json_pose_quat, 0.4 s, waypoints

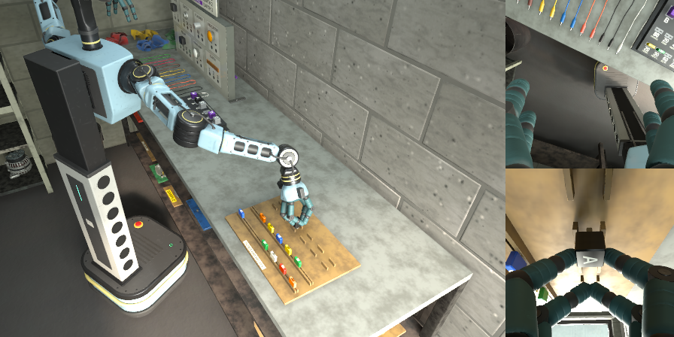R 94 -845 904, -20 -42 -89, 90 -43 0, 20, tips 19 -17 129, 19 19 130, -19 5 125, -19 -5 125. L 402 269 1261, 0 0 -100, 0 -100 0, 112, tips 19 66 131, 19 -66 131, -19 -66 131, -19 66 131. Base. Camera -718 -1222 1828, 64 44 -63, 58 -82 1
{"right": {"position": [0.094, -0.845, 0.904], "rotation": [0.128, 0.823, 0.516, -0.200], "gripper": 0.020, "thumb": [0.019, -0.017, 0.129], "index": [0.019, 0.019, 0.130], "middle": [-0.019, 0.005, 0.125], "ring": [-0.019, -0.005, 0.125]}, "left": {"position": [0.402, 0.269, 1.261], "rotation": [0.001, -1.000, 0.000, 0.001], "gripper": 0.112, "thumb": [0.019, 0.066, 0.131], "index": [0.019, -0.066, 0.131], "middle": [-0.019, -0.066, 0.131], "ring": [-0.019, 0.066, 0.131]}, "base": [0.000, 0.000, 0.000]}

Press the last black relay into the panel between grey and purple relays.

{"right": {"position": [0.093, -0.844, 0.909], "rotation": [0.129, 0.823, 0.516, -0.200], "gripper": 0.005, "thumb": [0.019, 0.012, 0.114], "index": [0.019, -0.024, 0.101], "middle": [-0.019, -0.022, 0.105], "ring": [-0.019, 0.023, 0.105]}, "left": {"position": [0.401, 0.269, 1.261], "rotation": [0.000, -1.000, 0.000, 0.001]}}
